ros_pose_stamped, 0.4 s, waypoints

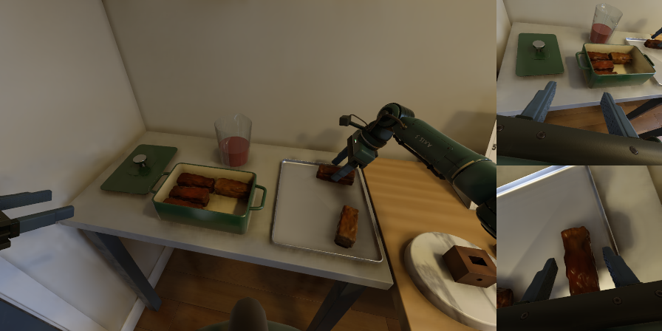R 627 -272 825, 13 41 -90, 95 -31 0, 67. L 374 352 959, 75 -43 -49, -50 -87 -1, 65. Base. Head 0 40. Camera 114 0 1268, 77 0 -64, 0 -100 0
right_pose: {position: {x: 0.6266, y: -0.2724, z: 0.8255}, orientation: {x: -0.787, y: -0.575, z: -0.181, w: 0.131}}
right_gripper: {position: 0.0666}
left_pose: {position: {x: 0.3743, y: 0.3525, z: 0.9590}, orientation: {x: 0.835, y: -0.225, z: 0.486, w: 0.128}}
left_gripper: {position: 0.0653}
base: {forward: 0.0000, left: 0.0000, turn_left: 0.000}
head: {pan: -0.001, tilt: 0.697}

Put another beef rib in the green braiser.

right_pose: {position: {x: 0.6266, y: -0.2723, z: 0.8260}, orientation: {x: -0.787, y: -0.575, z: -0.181, w: 0.131}}
right_gripper: {position: 0.0215}
base: {forward: -0.0002, left: 0.0000, turn_left: 0.000}
